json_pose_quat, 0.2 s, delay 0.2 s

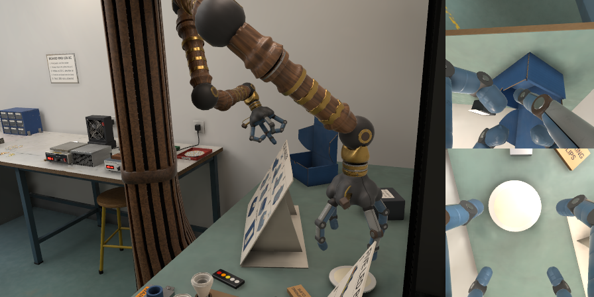R 444 -680 115, 0 1 -100, -17 98 1, 144, tips 0 -81 179, 81 0 179, 0 82 179, -82 0 179. L 454 215 149, 35 -45 -82, 0 88 -48, 15, tips 0 1 179, 34 0 132, 0 -34 132, -34 0 132. Base. Camera 36 -1544 629, 9 96 -27, 99 -11 -5
{"right": {"position": [0.444, -0.680, 0.115], "rotation": [0.001, -0.087, 0.996, 0.004], "gripper": 0.144, "thumb": [0.000, -0.081, 0.179], "index": [0.081, 0.000, 0.179], "middle": [0.000, 0.082, 0.179], "ring": [-0.082, 0.000, 0.179]}, "left": {"position": [0.454, 0.215, 0.149], "rotation": [0.174, -0.043, 0.954, -0.241], "gripper": 0.015, "thumb": [0.000, 0.001, 0.179], "index": [0.034, 0.000, 0.132], "middle": [0.000, -0.034, 0.132], "ring": [-0.034, 0.000, 0.132]}, "base": [0.000, 0.000, 0.000]}

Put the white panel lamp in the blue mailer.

{"right": {"position": [0.433, -0.710, 0.071], "rotation": [0.001, -0.086, 0.996, 0.001], "thumb": [0.000, -0.082, 0.179], "index": [0.082, 0.000, 0.179]}, "left": {"position": [0.455, 0.215, 0.149], "thumb": [0.000, 0.000, 0.179], "index": [0.034, 0.000, 0.131], "middle": [0.001, -0.034, 0.131]}}
